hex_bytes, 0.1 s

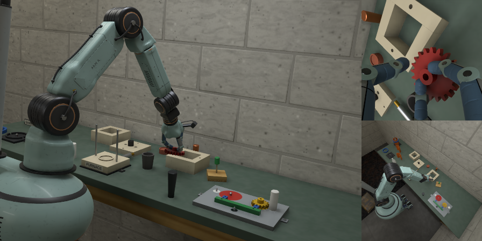R 17 478 1559, 21 84 50, -44 54 -72, 30, tips 0 -29 147, 16 10 146, -20 10 149. Base. Camera 606, 2 23 97, 100 -7 0

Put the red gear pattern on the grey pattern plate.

9268267E783E80A81DE4E800800800800800800800800800800800800
